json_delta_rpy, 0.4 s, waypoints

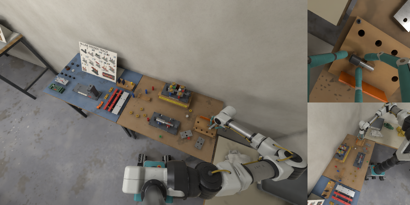R 410 -471 49, 0 0 -100, 34 94 0, 36, tips 0 -34 199, 17 10 199, -18 10 199. Base. Camera 38 -9 1170, 45 3 -89, 5 -100 -1

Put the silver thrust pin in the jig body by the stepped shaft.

{"arm": {"position": {"x": 0.2, "y": 0.4, "z": -0.3}, "rotation": {"roll": 0.0, "pitch": -0.1, "yaw": 0.0}, "grip": 0.16, "thumb": {"thumb_x": 0.0, "thumb_y": 5.0, "thumb_z": 0.0}, "index": {"index_x": -4.0, "index_y": -3.0, "index_z": 0.0}, "middle": {"middle_x": 3.0, "middle_y": -2.0, "middle_z": 0.0}}}
